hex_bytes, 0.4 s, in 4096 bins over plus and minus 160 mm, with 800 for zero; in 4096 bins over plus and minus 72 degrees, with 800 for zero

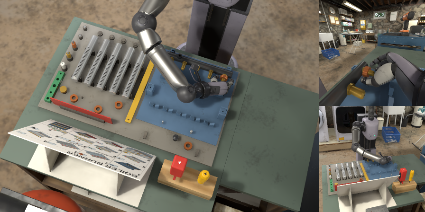R 284 1296 663, 36 61 71, 93 -17 -33, 26, tips 13 13 105, 12 66 105, 5 37 62, -9 34 55. Base. Camera 1344, 2 92 39, 100 -3 0

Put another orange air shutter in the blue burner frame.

8008145F480675B86DAAD800800800800800800800800800800800800800800800
